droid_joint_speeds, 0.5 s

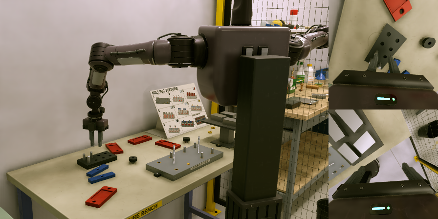R joints 116 68 -125 100 -77 8 120, 458 -389 1112, 0 0 -100, 0 -100 0, 110. L joints 83 58 -118 66 -57 10 67, 493 477 944, 0 0 -100, -57 -82 0, 30. Torso joints 907. Base. Camera -1029 650 1500, 92 -31 -25, -31 -95 1

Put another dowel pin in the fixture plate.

[0.00, 0.00, 0.00, 0.00, 0.00, 0.00, 0.00, 0.00, -0.10, -0.13, -0.03, -0.34, 0.06, 0.18, -0.20, 0.73, 0.000, 0.000, 0.000, 0.000]
